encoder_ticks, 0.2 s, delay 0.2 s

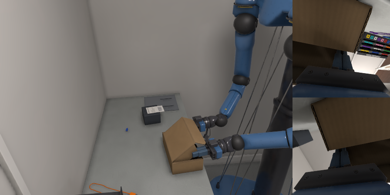R joints -47 -17 89 -101 -48 114, 453 -56 107, 100 0 -7, 1 100 6, 6. L joints -29 -25 94 -112 -38 123, 442 161 108, 99 11 -7, -11 99 -6, 6. Torso joints 811. Base. Camera 678 952 885, -3 -87 -49, -99 8 -8
1516,1855,3058,895,1502,3349,6,1717,1759,3122,777,1612,3451,6,811,0,0,2048

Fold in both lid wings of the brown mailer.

1513,1864,3029,855,1490,3395,0,1717,1767,3095,729,1599,3501,0,811,0,0,2048
